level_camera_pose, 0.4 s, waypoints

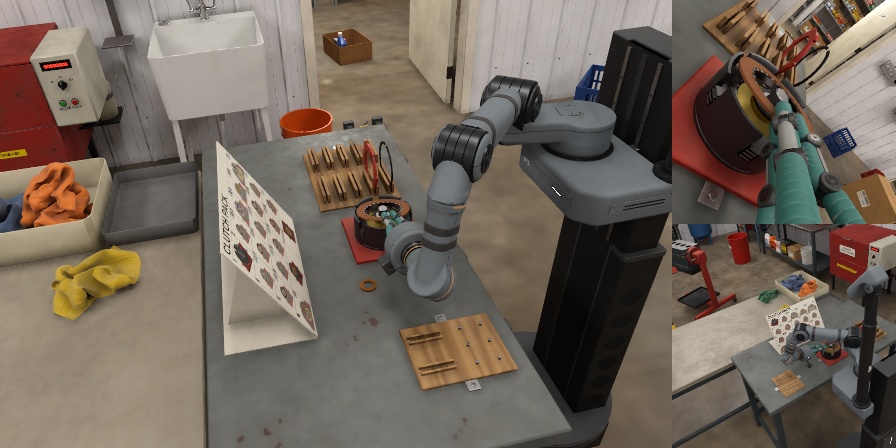R 79 773 1036, -19 23 96, -4 -97 22, 7. Base. Camera 1753, -4 60 80, 100 6 0
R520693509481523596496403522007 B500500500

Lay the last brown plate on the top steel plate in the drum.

R520694509481523595496403522000
